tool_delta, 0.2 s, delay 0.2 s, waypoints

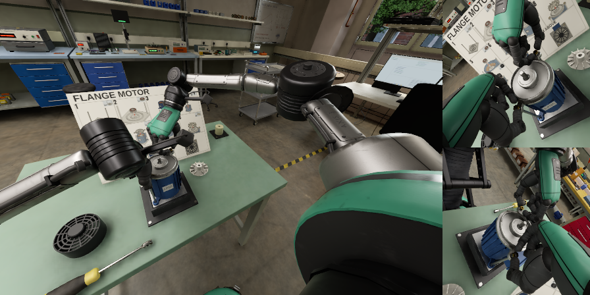R -142 328 367, 0 100 -1, -43 -1 -90, 4, tips 18 33 107, 18 60 108, 6 44 73, -10 40 66, -22 39 59. L -171 328 246, -1 100 1, 52 1 -86, 4, tips 18 -33 106, 18 -61 108, 6 -43 73, -10 -41 65, -22 -39 59. Base. Head -33 32. Camera 490, 5 63 77, 100 -8 0

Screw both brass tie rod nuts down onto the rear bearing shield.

R501501501501501500501t500500500i499501501m500500500r500500500l500500500 L500500500500499500501t499501500i500500499m500500500r500500500l500500500 B500500500 E503501
